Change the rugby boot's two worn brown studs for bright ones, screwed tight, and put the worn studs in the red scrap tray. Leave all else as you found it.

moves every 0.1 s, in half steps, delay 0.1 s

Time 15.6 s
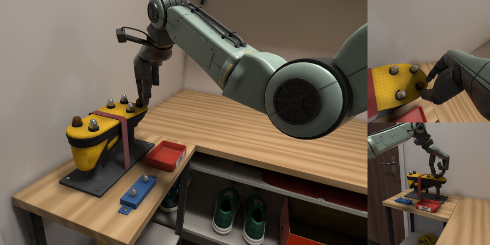C523 R479552410500600500463500593010t519535649i521576650m507552589r487548579e548519321

R487498467t500499500
R474500475
R466502490
R464502505i501493499
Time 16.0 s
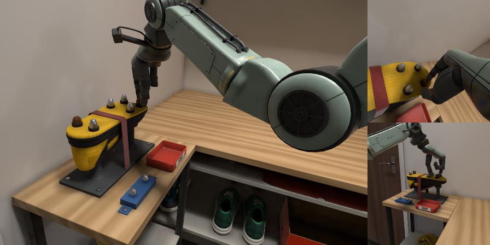C523 R478552405500600501464499593012t519536648i520583651m507552589r487548579e549521318

R474502518i501493499
R492498531i500497499
R513498533i499500500
R527498522
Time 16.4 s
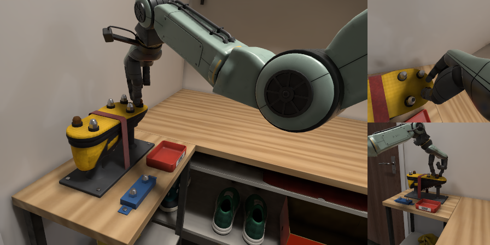C523 R473552409500600500463500593011t521533649i521575650m507552589r487548579e545517321

R534500510t497504499i500501500
R534502495t495507499
R527502490t497508498
R511500492t500503499
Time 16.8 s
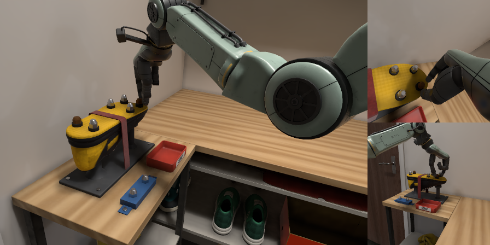C523 R479552410500600500463500593011t519534649i521576650m507552589r487548579e548519321

Rt501500500
Rt501498501
hold
R499500492
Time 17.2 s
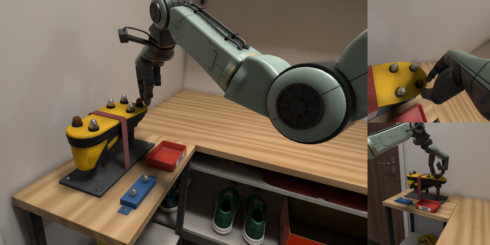C523 R480552409500600500463500593009t519536649i521576650m507552589r487548579e549520320

R497500476
R490500469
R477500477
R466502490
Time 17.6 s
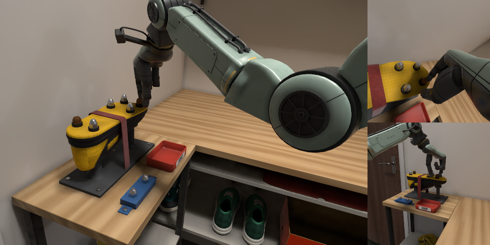C523 R479552405500600501464499593013t519535649i520582651m507552589r487548579e549522318

R464502505i501492499
R476502519i501492499
R492498531i500497500
R512498531i500501500
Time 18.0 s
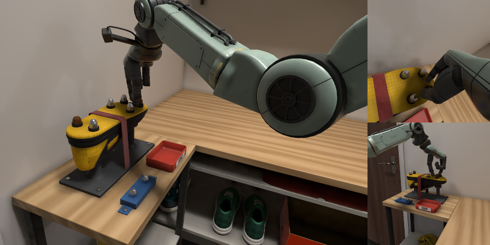C523 R472553407500600500463500593009t520535649i521575650m507552589r487548579e545518320

R525498523
R534500510
R536502495t494507498
R526502482t495508498
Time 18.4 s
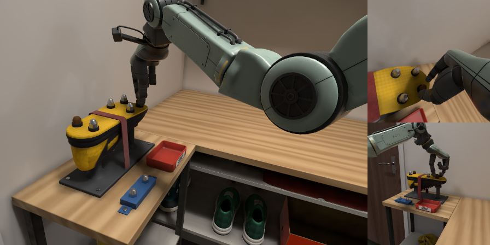C523 R476552410500600500463500593015t523530650i521576650m507552589r487548579e547517322

R508500469t499503499
R489500467t501500500
R474500475
R464502491t501499500
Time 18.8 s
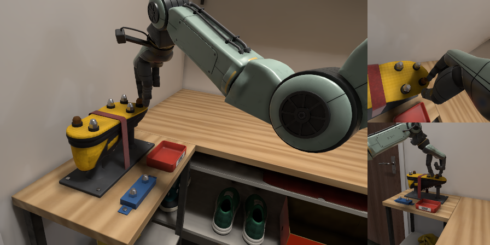C523 R479552405500600501464499593011t519537648i520582651m507552589r487548579e550522318

R464502505i501492499
R476500517i500493499
R492498531i500498500
R513500533
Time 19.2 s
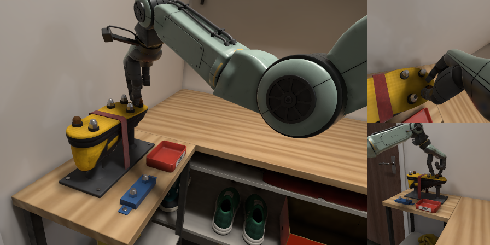C523 R472552407500600500463500593009t520536648i521576650m507552589r487548579e545518320

R527498522i500501500
R534500510t496503500
R534502495t494506499
R526502482t495507499
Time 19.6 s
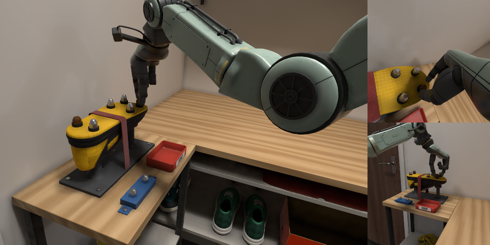C523 R477552410500600500463500593013t521532649i521576650m507552589r487548579e547517322

R508500469t499503499
R489500467t501500500
R475500477
R466502490
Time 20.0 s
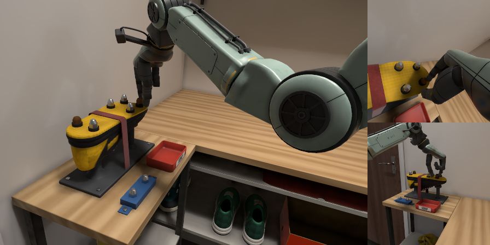C523 R479552405500600501464499593011t519536648i520582651m507552589r487548579e549522318

R464502505i501493499
R474500518i501493499
R492498531i500497499
R513500533i499500500
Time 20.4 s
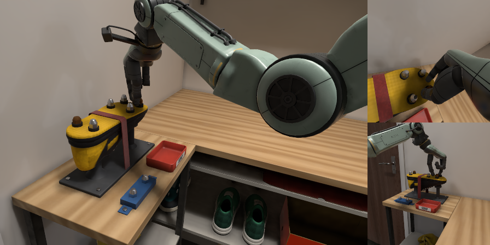C523 R472552407500600500463500593009t519536649i521576650m507552589r487548579e545518320

R527500522i500501500
R534500510
R536502495t494506499i500501500
R526500482t495507498
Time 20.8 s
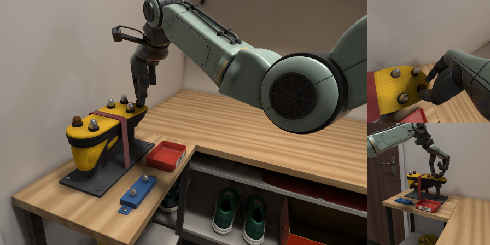C523 R477552410500600500463500593013t521532649i521576650m507552589r487548579e547517322

R508500471t499503499
R489500467t501500500
R474500475
R466502489
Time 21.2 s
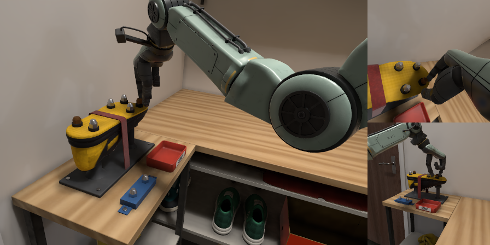C523 R479552405500600501464499593011t519536648i520582651m507552589r487548579e549522318

R464502505i501493499
R474502520i501492499
R492498531i500497499
R512498531i499500500
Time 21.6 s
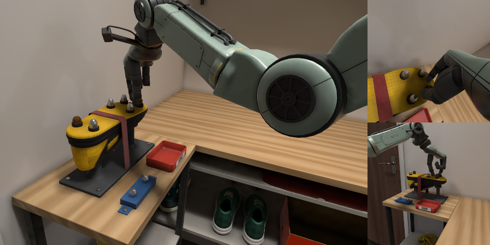C523 R472552407500600500463500593009t519536649i521576650m507552589r487548579e545518320

R525498523
R534500510i500501500
R536502495t495507499
R527502492t496508498
